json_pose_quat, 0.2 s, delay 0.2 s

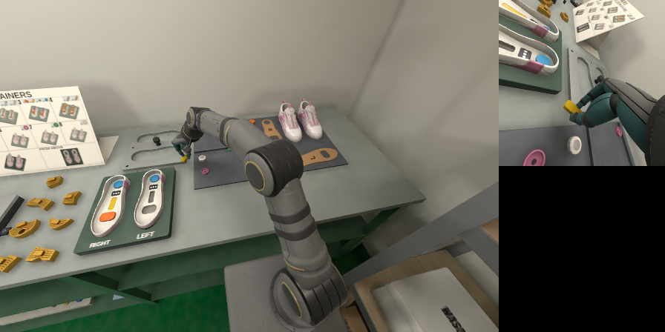R 560 278 890, 0 -1 -100, 61 79 0, 5, tips 13 26 105, 13 50 106, 6 38 54. Base. Head -12 48. Camera 17 143 1390, 65 -14 -74, -21 -98 0
{"arm": {"position": [0.560, 0.278, 0.890], "rotation": [0.002, 0.320, 0.947, -0.003], "gripper": 0.005, "thumb": [0.013, 0.026, 0.105], "index": [0.013, 0.050, 0.106], "middle": [0.006, 0.038, 0.054]}, "base": [0.000, 0.000, 0.000], "head": [-0.209, 0.839]}

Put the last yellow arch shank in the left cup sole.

{"arm": {"position": [0.470, 0.367, 0.896], "rotation": [-0.002, 0.116, 0.993, 0.000], "gripper": 0.000, "thumb": [0.013, 0.035, 0.103], "index": [0.014, 0.041, 0.103]}}
